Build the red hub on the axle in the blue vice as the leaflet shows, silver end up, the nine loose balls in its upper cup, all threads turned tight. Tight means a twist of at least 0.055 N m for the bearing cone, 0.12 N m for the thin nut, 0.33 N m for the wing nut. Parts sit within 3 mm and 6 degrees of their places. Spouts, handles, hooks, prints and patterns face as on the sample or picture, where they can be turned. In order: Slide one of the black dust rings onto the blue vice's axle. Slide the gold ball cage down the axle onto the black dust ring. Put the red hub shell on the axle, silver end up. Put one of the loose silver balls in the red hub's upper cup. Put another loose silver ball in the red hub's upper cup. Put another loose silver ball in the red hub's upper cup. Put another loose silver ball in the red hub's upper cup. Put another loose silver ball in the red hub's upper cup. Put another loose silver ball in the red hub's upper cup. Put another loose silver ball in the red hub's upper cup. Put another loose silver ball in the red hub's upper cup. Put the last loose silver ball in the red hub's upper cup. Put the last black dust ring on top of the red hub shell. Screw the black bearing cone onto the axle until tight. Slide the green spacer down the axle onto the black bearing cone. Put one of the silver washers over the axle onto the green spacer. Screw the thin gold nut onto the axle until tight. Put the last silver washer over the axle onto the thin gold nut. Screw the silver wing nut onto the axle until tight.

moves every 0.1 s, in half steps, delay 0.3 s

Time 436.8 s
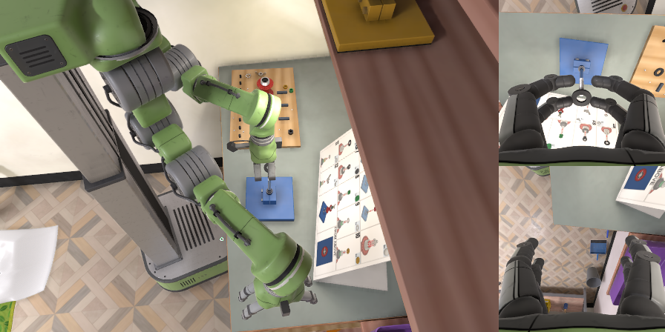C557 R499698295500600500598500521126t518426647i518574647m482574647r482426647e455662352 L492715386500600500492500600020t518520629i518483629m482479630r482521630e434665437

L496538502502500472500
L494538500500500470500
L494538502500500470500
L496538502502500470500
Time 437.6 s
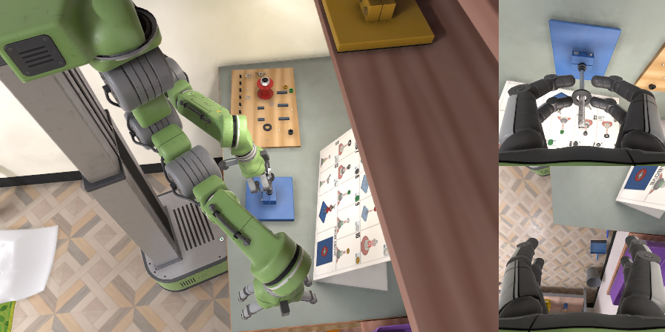C557 R499698295500600500598500521126t518426647i518574647m482574647r482426647e455662352 L492730386531595503492500600020t518520629i518483629m482479630r482521630e422680442

L498556502
L498546502498500498500
L498530502
L496514502
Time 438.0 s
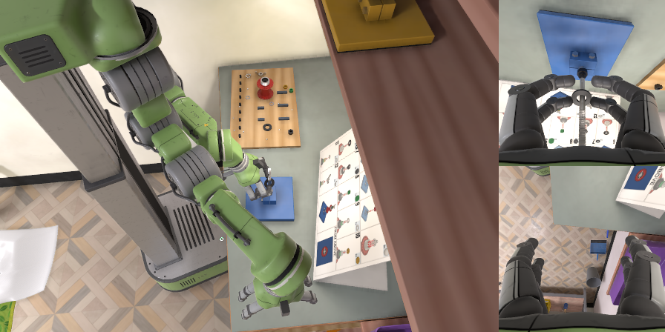C557 R499698295500600500598500521126t518426647i518574647m482574647r482426647e455662352 L493739386543590504492499600020t518520629i518483629m482479630r482521630e417685444

hold
hold
hold
L500506502
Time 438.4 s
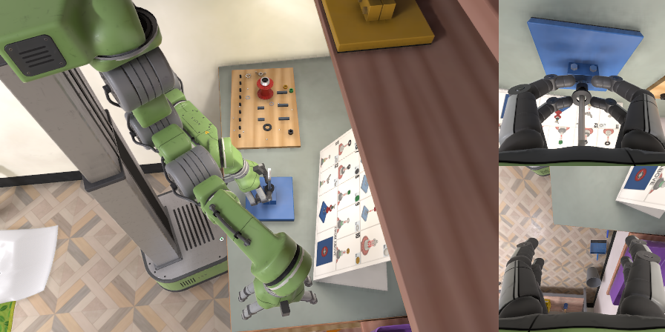C557 R499698295500600500598500521126t518426647i518574647m482574647r482426647e455662352 L493747386544590503492500600020t518520629i518483629m482479630r482521630e416686444

L500512502
L500514502
L498514502
Lt500502501i500497501m500502499r500498499
Lt500505501i500493501m500498500r500503500
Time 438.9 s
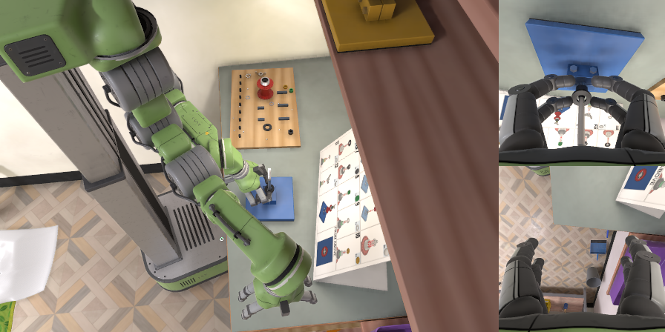C557 R499698295500600500598500521126t518426647i518574647m482574647r482426647e455662352 L493748386544590503492500600020t518520629i518483629m482479630r482521630e417686444

Lt500506501i500491501m500495500r500506501
Lt500505501m500495500r500506501
hold
L498498500
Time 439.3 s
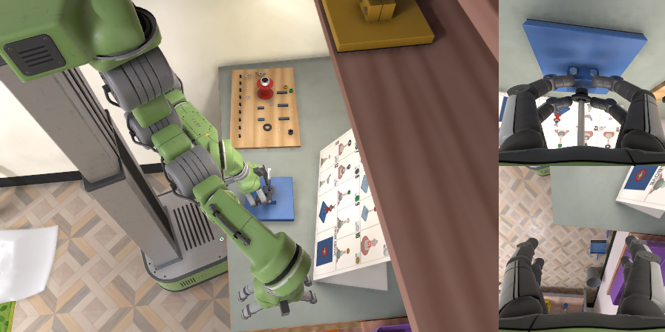C557 R499698295500600500598500521126t518426647i518574647m482574647r482426647e455662352 L493749386545589503492500600022t518520630i518482629m482479630r482520630e417687444

hold
hold
hold
L502492502
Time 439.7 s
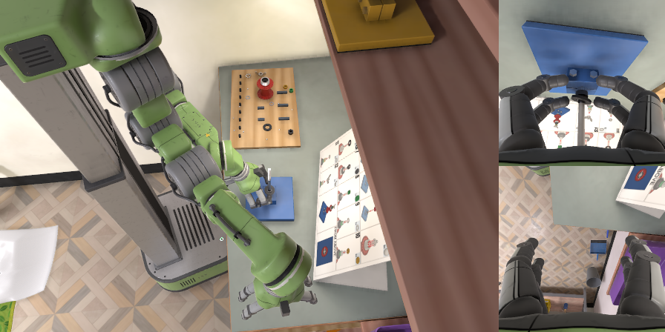C557 R499698295500600500598500521126t518426647i518574647m482574647r482426647e455662352 L493750386544590503492500600036t518526631i518474630m482474631r482526630e417687444

L506486502
L504482502
L500482502500498500500t500495499i500502500m500503500r500497500
L498488500500480500500t500492499i500504500m500505500r500495500
L498494494500462500500t500493500
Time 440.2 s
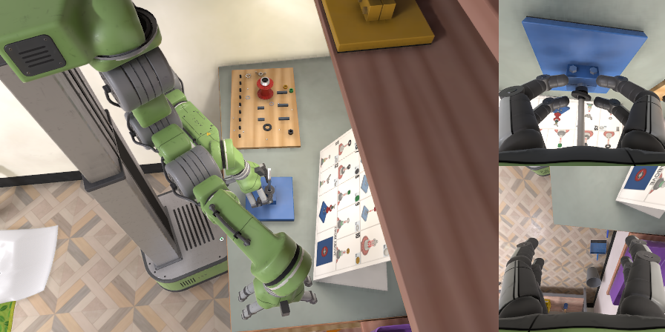C557 R499698295500600500598500521126t518426647i518574647m482574647r482426647e455662352 L494749386544590503492500600036t518526631i518474630m482474631r482526630e417686444

L498496494500454500500t500497500i500504500m500505500r500495500
L500498494500452500500i500504500m500505500r500495500
L500498494500452500500t500499500i500504500m500505500r500495500
L500498496500456500500i500504500
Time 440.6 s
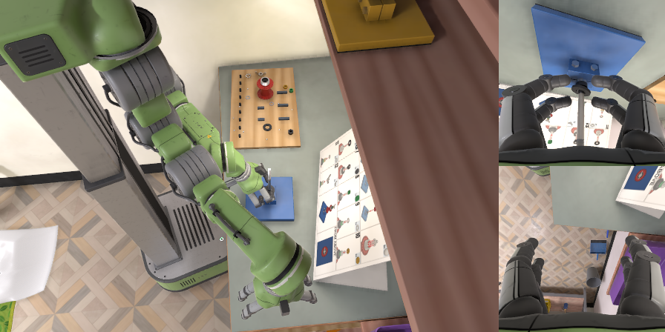C557 R499698295500600500598500521126t518426647i518574647m482574647r482426647e455662352 L494747386543590511474500597026t518519630i518477630m482478630r482522630e419684441

L500502498500472500500t500502500i500501500m500501500r500499500
L498508502t500499499i500503499m500504499r500497499
L496510504t500501500i500500501m500501500r500499500
L498508502t500498500i500503499m500504499r500497499
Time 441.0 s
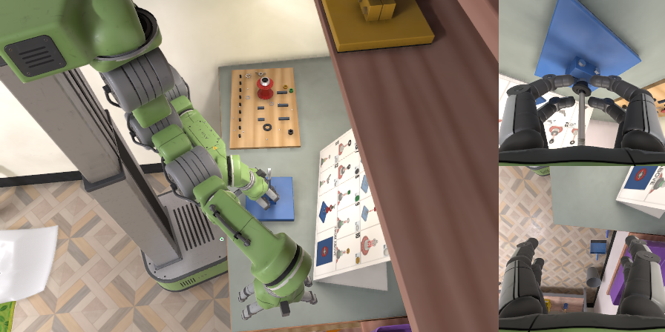C557 R499698295500600500598500521126t518426647i518574647m482574647r482426647e455662352 L494747385538590524447500585021t518518630i518481630m482482630r482517630e425678432

L498506500t500498501i500500501m500499501r500501501
L498508502
L498508502m500497501r500503502
Lm500496501
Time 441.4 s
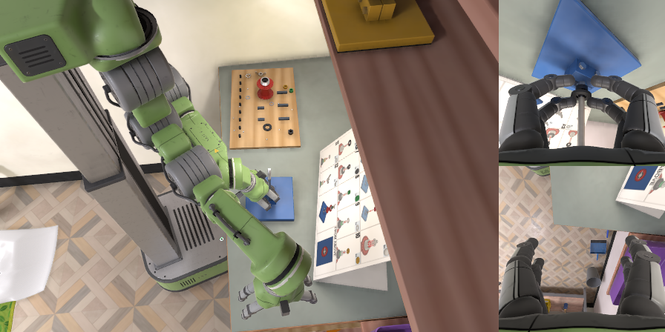C557 R499698295500600500598500521126t518426647i518574647m482574647r482426647e455662352 L494748385536590525443500582019t518518630i518483630m482485630r482515629e426677430

Lr500503503
Lm500496502r500503503
Lt500502500i500498500m500495502r500506503
L496504504t500504500i500496500m500492502r500509504
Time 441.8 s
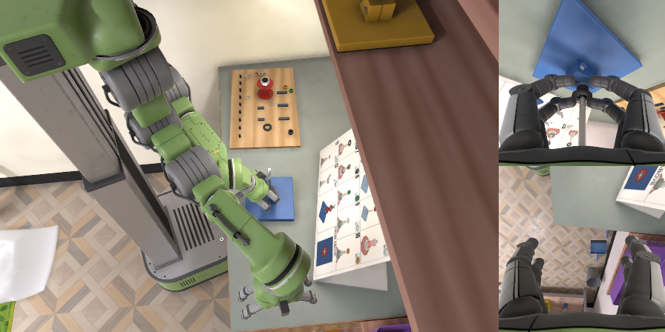C557 R499698295500600500598500521126t518426647i518574647m482574647r482426647e455662352 L494748385537589525443500582018t518517631i518483631m482484630r482516629e426676430

L496502504t500502500i500498500m500494502r500508504
L498492504t500506500i500494500m500493500r500508501
L500486502i500495500m500497500r500503499
Lt500505500i500495500m500498499
Lr500500499
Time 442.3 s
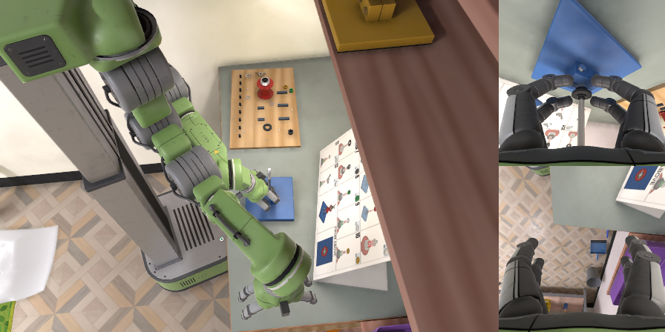C557 R499698295500600500598500521126t518426647i518574647m482574647r482426647e455662352 L494749385536590525443500582023t518520631i518480631m482477631r482522632e426677430

Lm500500499r500500499
L498498502
L494496500t500497500i500503500m500502500r500497500
L479486490t500497499i500503499m500502499r500497499
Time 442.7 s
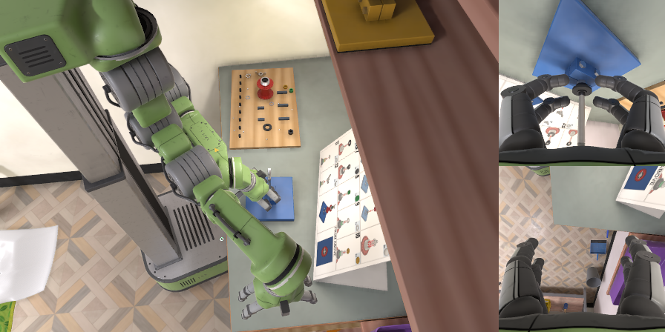C557 R499698295500600500598500521126t518426647i518574647m482574647r482426647e455662352 L494747385536590525443500582034t518525631i518475631m482475631r482525631e426677430

L461476485t500497499i500504499m500504499r500496499
L449476512500498502500t500501500i500501500m500501500r500499500
L444484554498494504500t500499499i500503499m500503499r500497499
L445490594496492506500t500500501i500500501m500500501r500500501
L447494620495490508500t500499500i500502500m500502500r500498500
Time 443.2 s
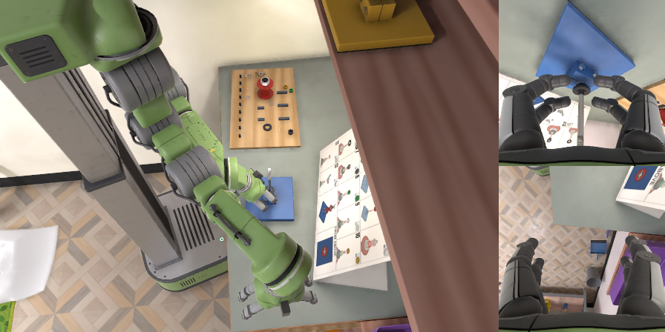C557 R499698295500600500598500521126t518426647i518574647m482574647r482426647e455662352 L490745383536590525443500582029t518523630i518478630m482477630r482522630e423677430

L450494633495486510500i500499501m500500501r500501501
L456494633493484510500i500499500r500501500
L462494634493484512500
L466496636493484512500
